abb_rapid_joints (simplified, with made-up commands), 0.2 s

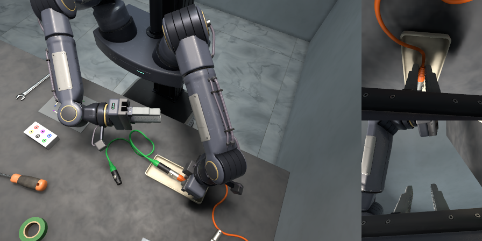R joints -28 77 7 55 71 78 160, 426 310 160, -52 85 3, -15 -5 -99, 34. L joints 9 48 -51 66 36 78 38, 495 464 24, 3 -32 -95, 100 6 1, 12. Torso joints 422. Camera 725 519 721, -49 -22 -85, -51 86 8
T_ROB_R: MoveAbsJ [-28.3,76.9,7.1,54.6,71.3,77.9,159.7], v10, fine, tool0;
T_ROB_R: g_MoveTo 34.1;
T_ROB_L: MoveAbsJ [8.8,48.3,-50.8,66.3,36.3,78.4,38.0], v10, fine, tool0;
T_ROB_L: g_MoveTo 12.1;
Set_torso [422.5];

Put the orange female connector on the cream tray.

T_ROB_L: MoveAbsJ [8.9,48.5,-50.7,66.4,36.4,78.0,38.0], v20, fine, tool0;
T_ROB_L: g_MoveTo 0.0;
